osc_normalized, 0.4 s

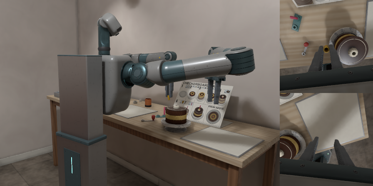R 413 -478 223, 0 2 -100, -64 -77 -1, 52. L 525 -146 201, 0 0 -100, -19 -98 0, 20. Base. Camera -852 -869 475, 81 57 -17, 57 -82 1

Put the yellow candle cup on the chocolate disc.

[-0.018, -0.130, 0.008, 0.000, 0.000, 0.000, 0.19, -0.318, -0.421, 0.044, 0.006, -0.002, 0.002, 0.82, 0.000, 0.000, 0.000]
